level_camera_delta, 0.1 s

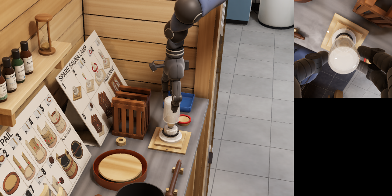R 103 888 1459, 0 100 -1, -17 1 99, 49, tips 0 -37 176, 15 35 178, -15 35 178. Base. Camera 1062, 1 52 86, 100 -2 0

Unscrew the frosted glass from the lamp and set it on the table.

R496465490501515499485t500516496i500489497m500488497 B500500500
